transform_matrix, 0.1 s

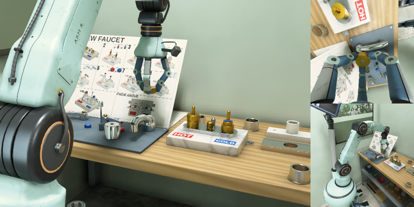R 501 111 137, -1 0 -100, -78 62 1, 29, tips 0 -21 146, 20 12 146, -20 12 146. Base. Camera -411 -476 387, 82 51 -26, 53 -85 1
matrix: -0.622 -0.783 -0.007 0.501 -0.783 0.622 0.002 0.111 0.002 0.007 -1.000 0.137; gripper: 0.029; thumb: 0.000 -0.021 0.146; index: 0.020 0.012 0.146; middle: -0.020 0.012 0.146
base: 0.000 0.000 0.000

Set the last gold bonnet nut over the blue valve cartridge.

matrix: -0.566 -0.824 -0.006 0.519 -0.824 0.566 -0.007 0.051 0.009 0.001 -1.000 0.131; gripper: 0.014; thumb: 0.000 -0.001 0.136; index: -0.004 -0.003 0.131; middle: 0.005 -0.003 0.130
